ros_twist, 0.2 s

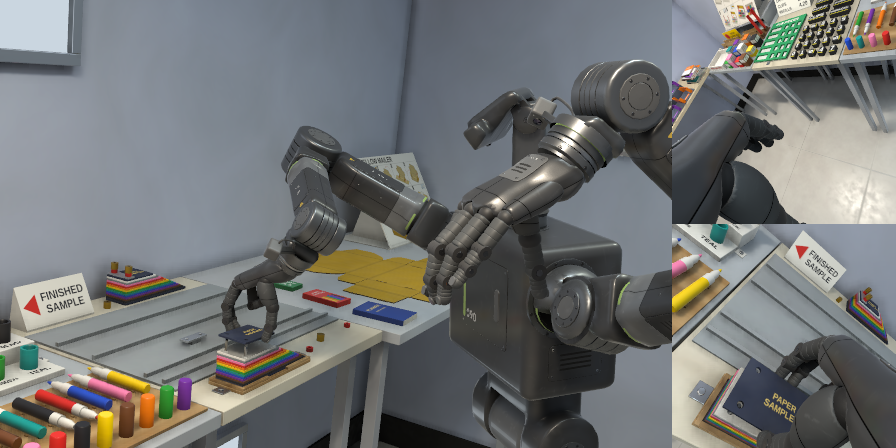R 460 -142 92, 2 1 -100, 67 -74 1, 53, tips 16 12 124, 24 81 125, 6 80 125, -10 43 56, -22 42 51. L 381 494 354, 0 0 -100, -100 0 0, 96, tips 15 12 123, 21 -106 124, 4 -106 125, -13 -107 122, -28 -104 102. Base. Camera 788 1195 556, -32 -93 -19, -95 31 10

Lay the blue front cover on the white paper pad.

right_twist: {linear: {x: 0.001, y: 0.003, z: -0.012}, angular: {x: 0.00, y: 0.00, z: 0.00}}
right_gripper: {position: 0.039}
right_thumb: {thumb_x: 0.000, thumb_y: 0.000, thumb_z: 0.000}
right_index: {index_x: 0.000, index_y: 0.000, index_z: 0.000}
right_middle: {middle_x: 0.000, middle_y: 0.000, middle_z: 0.000}
right_ring: {ring_x: 0.000, ring_y: 0.000, ring_z: 0.000}
right_little: {little_x: 0.000, little_y: 0.000, little_z: 0.000}
left_twist: {linear: {x: 0.000, y: 0.000, z: 0.000}, angular: {x: 0.00, y: 0.00, z: 0.00}}
left_gripper: {position: 0.096}
left_thumb: {thumb_x: 0.000, thumb_y: 0.000, thumb_z: 0.000}
left_index: {index_x: 0.000, index_y: 0.000, index_z: 0.000}
left_middle: {middle_x: 0.000, middle_y: 0.000, middle_z: 0.000}
left_ring: {ring_x: 0.000, ring_y: 0.000, ring_z: 0.000}
left_little: {little_x: 0.000, little_y: 0.000, little_z: 0.000}
cmd_vel: {linear: {x: 0.000, y: 0.000}, angular: {z: 0.00}}
